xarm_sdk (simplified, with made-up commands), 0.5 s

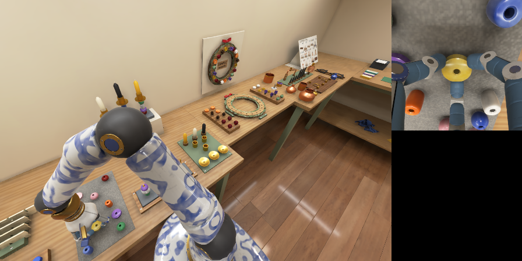R 370 304 19, 1 0 -100, 50 87 1, 29, tips 0 -22 146, 19 11 146, -20 12 146. Base. Camera 6 102 682, 58 -43 -69, -60 -80 0
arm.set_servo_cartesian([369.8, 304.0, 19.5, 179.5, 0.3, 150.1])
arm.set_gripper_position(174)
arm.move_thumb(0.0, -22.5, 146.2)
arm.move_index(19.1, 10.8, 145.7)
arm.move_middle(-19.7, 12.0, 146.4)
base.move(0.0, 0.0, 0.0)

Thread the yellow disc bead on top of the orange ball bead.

arm.set_servo_cartesian([370.0, 302.7, 32.2, 179.5, 0.3, 150.1])
arm.set_gripper_position(80)
arm.move_thumb(0.0, -0.3, 134.7)
arm.move_index(-5.7, -3.3, 129.9)
arm.move_middle(8.2, -5.0, 128.2)
base.move(-0.1, 0.0, 0.0)
